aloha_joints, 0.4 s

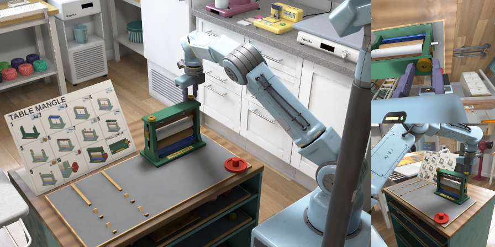R joints -17 50 -35 63 2 88 134, 699 11 204, 0 0 -100, 10 -100 0, 37. Torso joints 546. Base. Camera -486 949 1005, 68 -51 -52, -61 -79 -2
[-0.298, 0.877, -0.607, 1.105, 0.027, 1.532, 2.336, 0.51, 0.546, 0.000, 0.000, 0.000]

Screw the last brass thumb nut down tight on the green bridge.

[-0.221, 0.877, -0.451, 1.042, -0.091, 1.535, 1.831, 0.51, 0.546, 0.000, 0.000, 0.000]
